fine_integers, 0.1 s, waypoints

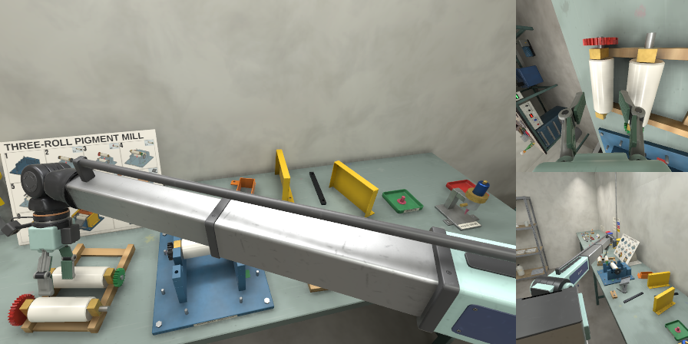R 928 -454 97, 10 47 -88, -18 -86 -48, 56. Base. Camera 577 -21 648, -18 -79 -58, -98 22 1
92785,-45381,9698,-26330,2704,-730,5607,0,0,0

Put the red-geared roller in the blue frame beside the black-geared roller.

92876,-43795,6749,-26413,2624,-622,5607,15,-5,2
